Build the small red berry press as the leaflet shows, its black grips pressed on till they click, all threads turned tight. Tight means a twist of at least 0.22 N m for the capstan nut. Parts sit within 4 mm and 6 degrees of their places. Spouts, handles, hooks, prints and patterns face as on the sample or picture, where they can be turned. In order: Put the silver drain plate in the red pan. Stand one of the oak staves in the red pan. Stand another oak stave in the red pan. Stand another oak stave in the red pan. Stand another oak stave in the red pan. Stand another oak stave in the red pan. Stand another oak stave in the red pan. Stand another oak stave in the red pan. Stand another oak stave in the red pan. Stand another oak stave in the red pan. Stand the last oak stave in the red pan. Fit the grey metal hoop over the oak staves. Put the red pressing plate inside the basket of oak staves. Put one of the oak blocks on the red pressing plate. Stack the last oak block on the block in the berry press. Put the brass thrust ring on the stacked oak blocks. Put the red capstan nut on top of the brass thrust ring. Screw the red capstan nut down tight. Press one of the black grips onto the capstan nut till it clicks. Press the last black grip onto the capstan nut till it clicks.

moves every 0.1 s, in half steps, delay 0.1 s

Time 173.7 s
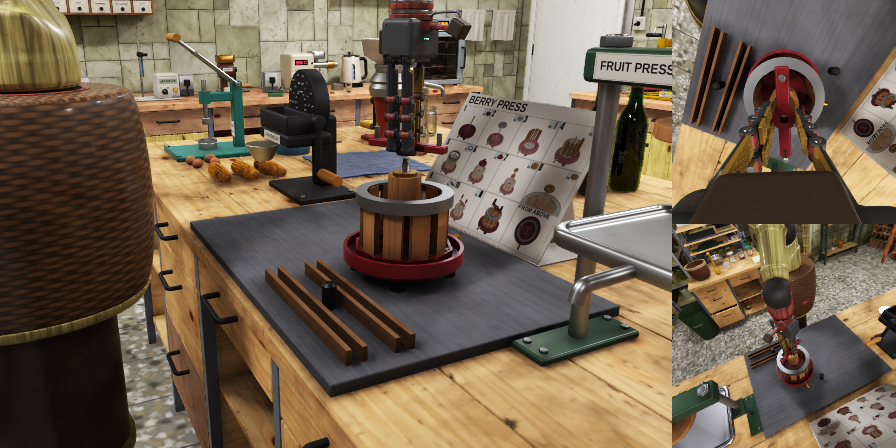C519 R529546487500600500557500582030e454402484

hold
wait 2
R498496500
R498500500500498500500
R498504500500496502500
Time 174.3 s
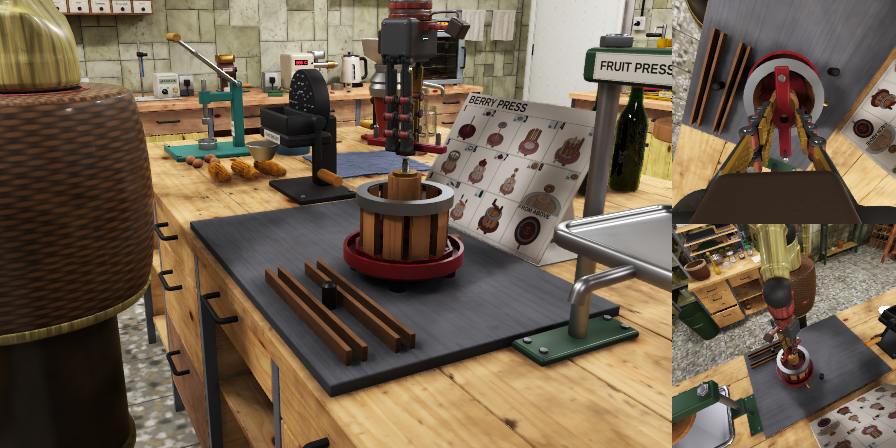C519 R529546487500600500557500582030e454402484

R496506501
R496506501
R496504501
R496504501
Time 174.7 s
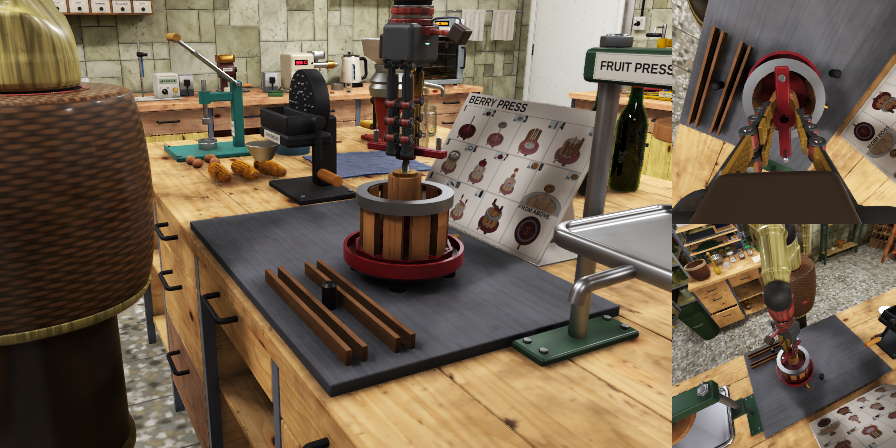C519 R529548487499600500555500583030e455404484

R496504501
R496506501
R496506501
R496506501
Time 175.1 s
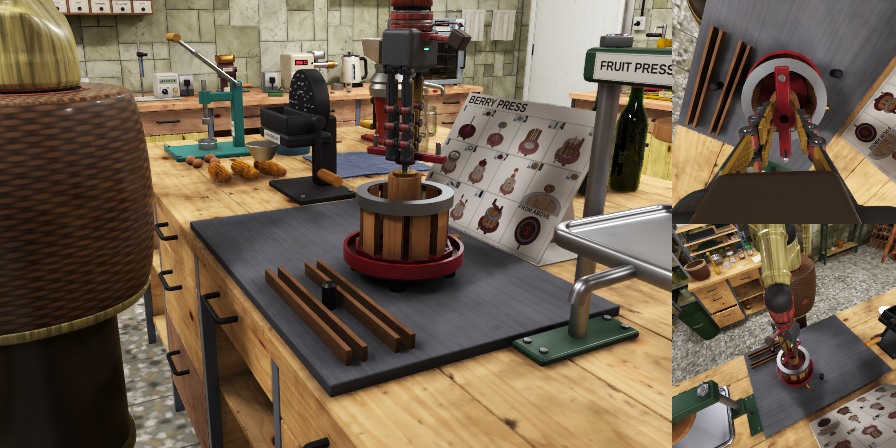C519 R529550487499600500555500583030e456405485

R496504501
hold
R496500501
hold
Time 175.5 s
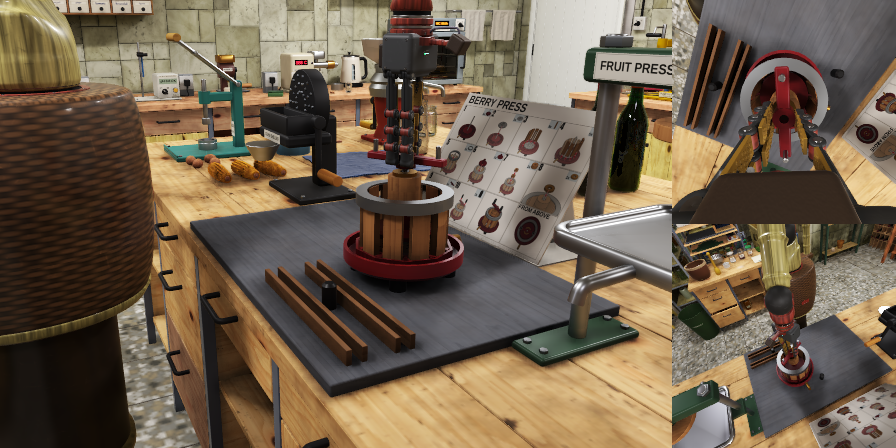C519 R529551487499600500555500583030e457405485

hold
R496500501500546500500
R496500501498592500500
R496500501498618500500
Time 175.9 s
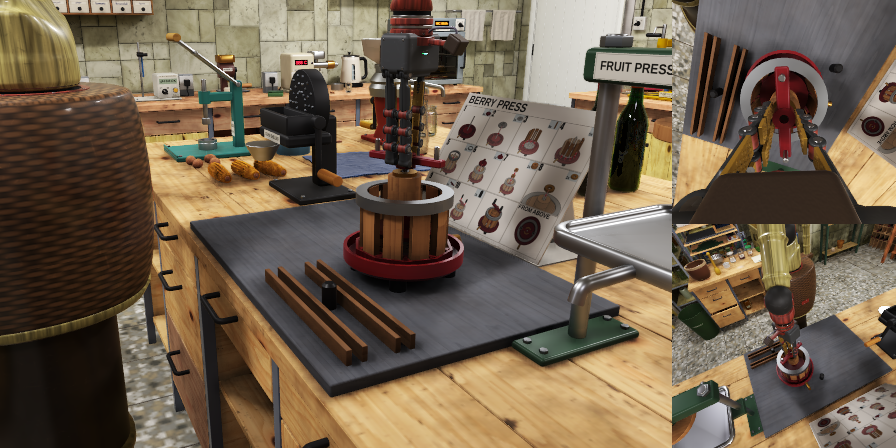C519 R529551487500600500571500571030e457406485

R496500501498618500500
R496500501500618500500
R496500501500620500500
R496500501500620500500
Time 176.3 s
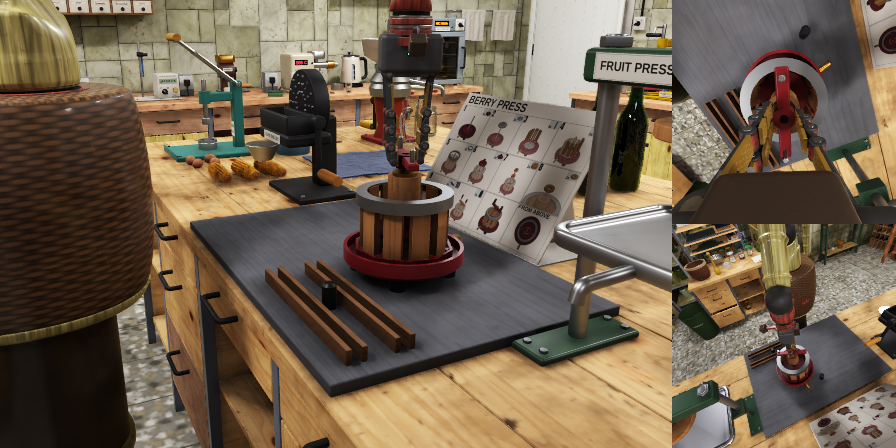C519 R529551487500600500600500497030e457406485

R496502501498612500510
R496502501498574500500
R496500501500532500500
hold
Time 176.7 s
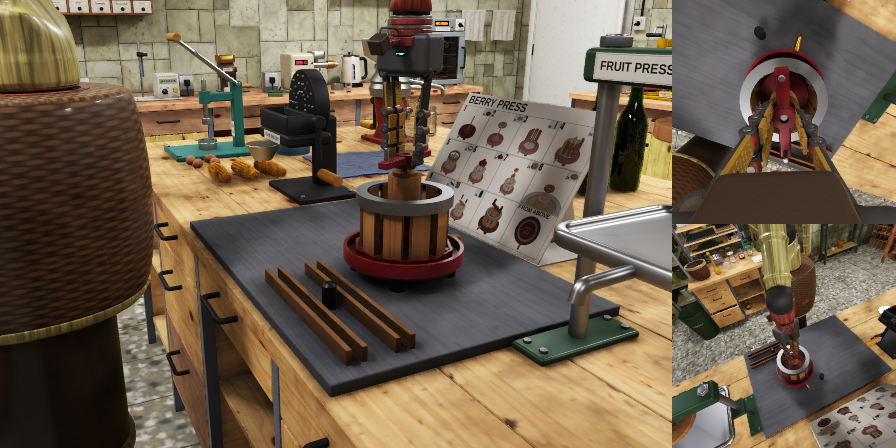C519 R529551487500600500579500438030e457406485

hold
R498498500
hold
hold
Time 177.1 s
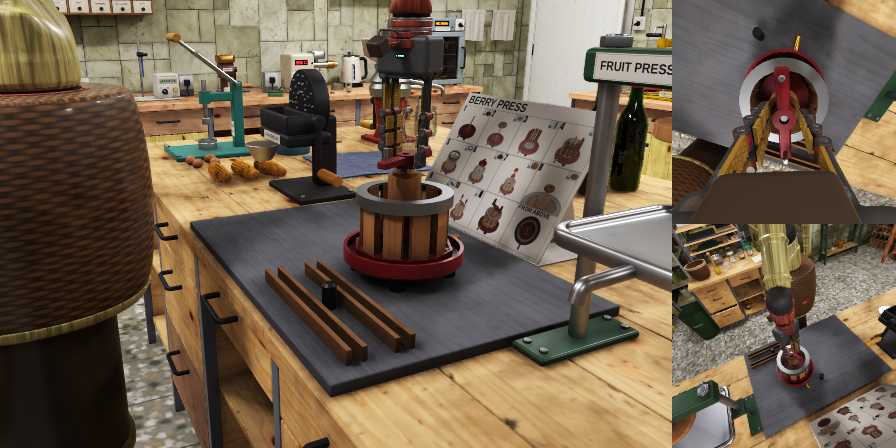C519 R529552487500600500578500437040e457406485

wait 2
R496482501
R498466500
R510460497
R521470491500500500460
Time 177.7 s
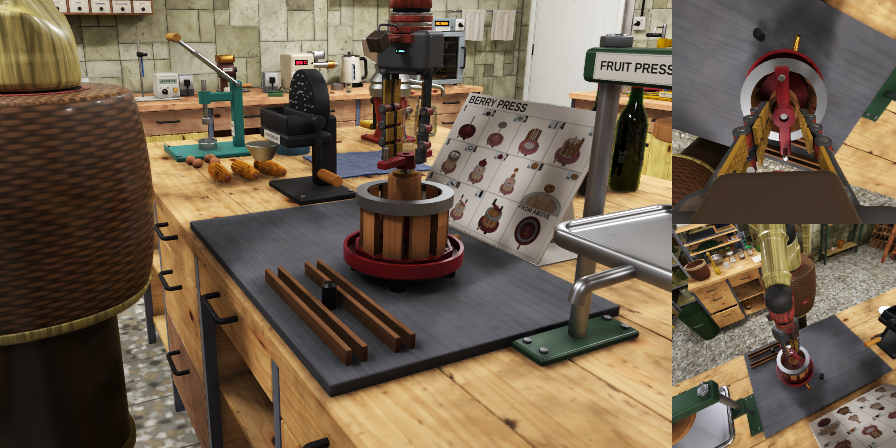C519 R529549487500600500578500437040e455404485

R540488482
R551500474
R539512466
R515518463
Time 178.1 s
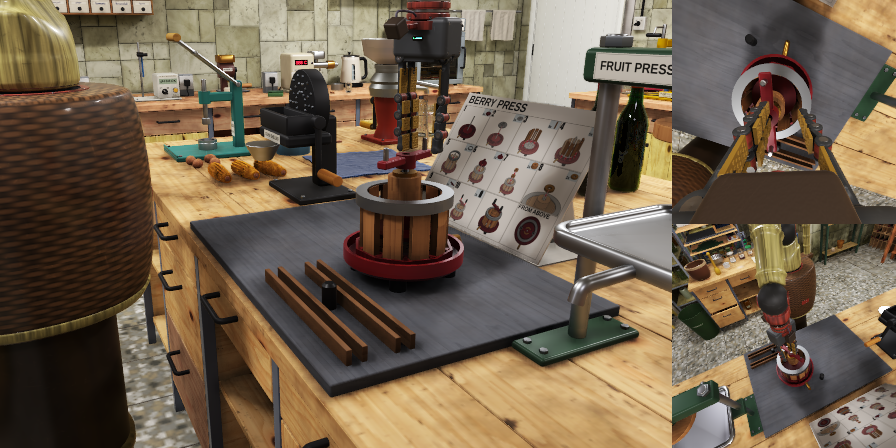C519 R536546484499600500578501438040e459406483

R491518467
R478514473
R470512478
R467512483
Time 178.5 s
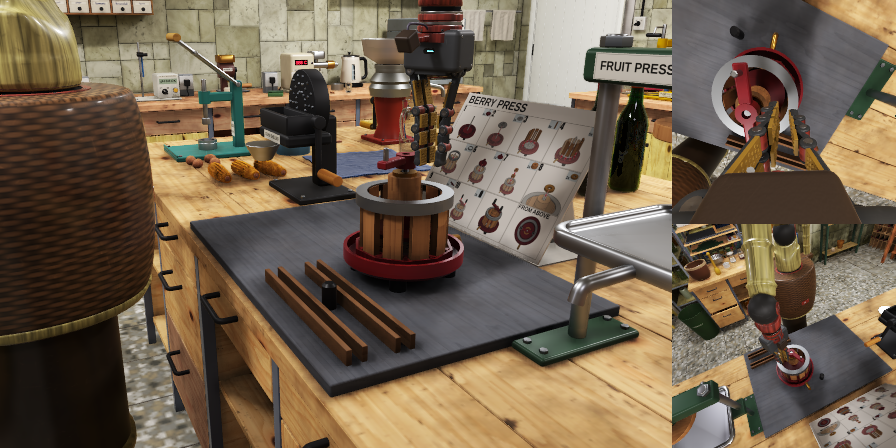C519 R537551476500600500578500437005e460409479

R459506486
R448500492
R431496509500502500500
R419496529
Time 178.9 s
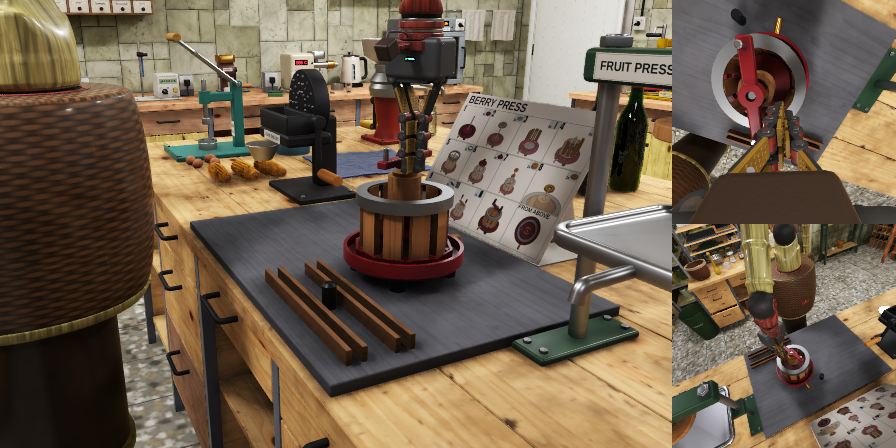C519 R530552474500600500578500437000e457406478

R427496554500502500500
R446498571
R481496584500502500500
R507498584
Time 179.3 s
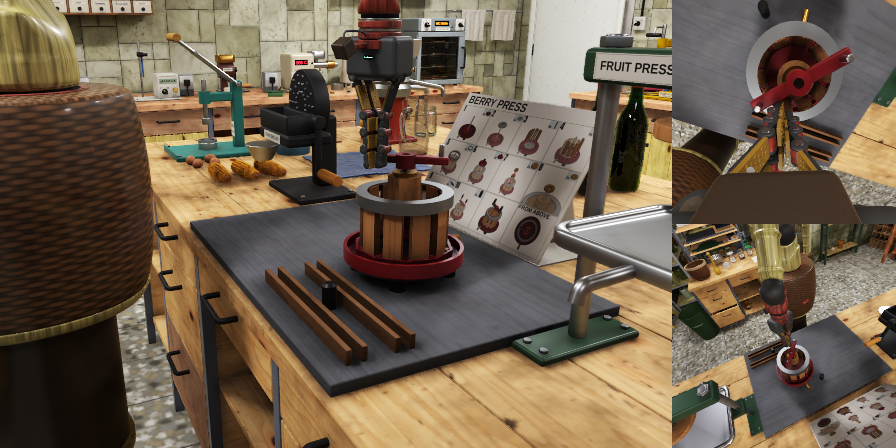C519 R517552483501600500577500436000e450401483

R536498575500504502500
R558498560
R576498535
R582496508502502498500
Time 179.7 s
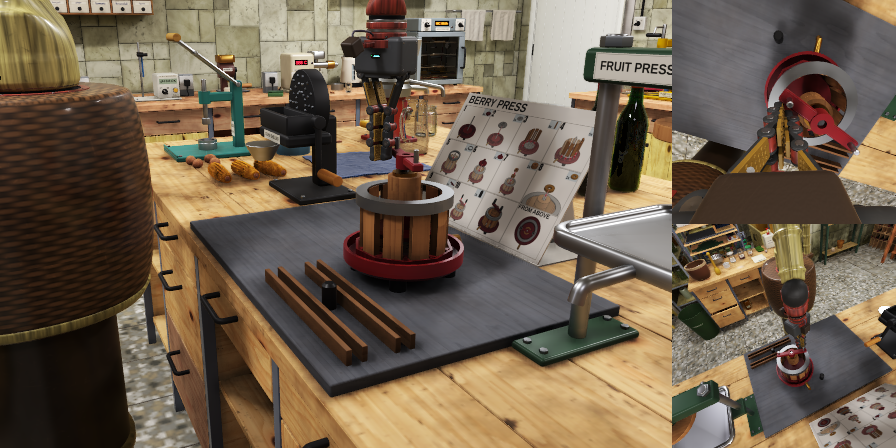C519 R525552499499600499576500435000e456406491

R577496476
R567496451502502498500
R546498430
R525496425500502498500
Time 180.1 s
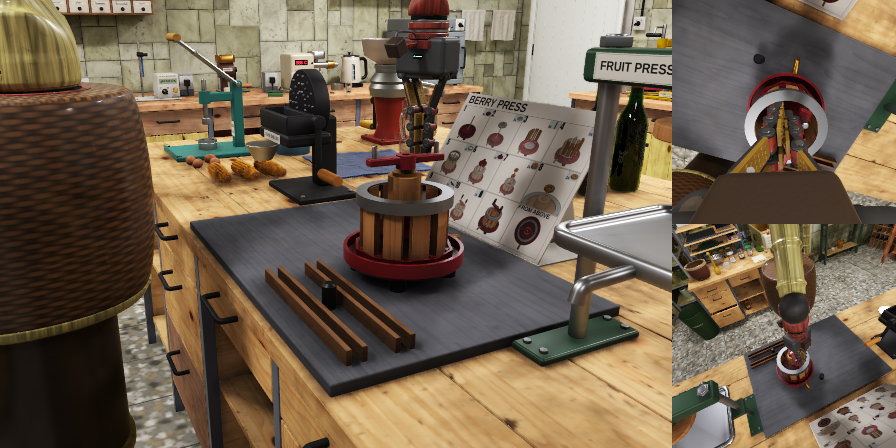C519 R538553495500600500575500434000e462411489

R506496446500502498500
hold
R496496501
R497496505498500500500
